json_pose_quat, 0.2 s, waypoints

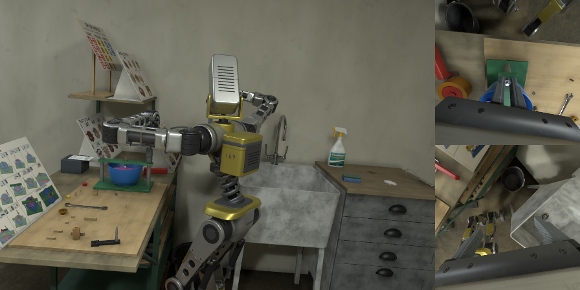R 308 -349 298, 0 0 -100, 0 -100 0, 110. L 378 97 155, 0 0 -100, -45 89 0, 12. Base. Camera -757 1244 580, 54 -82 -20, -82 -56 9
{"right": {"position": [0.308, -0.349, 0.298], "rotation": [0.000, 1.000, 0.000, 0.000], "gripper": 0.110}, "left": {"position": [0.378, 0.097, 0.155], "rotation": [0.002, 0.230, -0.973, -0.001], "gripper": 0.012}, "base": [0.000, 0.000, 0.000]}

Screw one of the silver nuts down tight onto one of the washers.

{"left": {"rotation": [0.002, 0.005, -1.000, -0.001], "gripper": 0.000}}
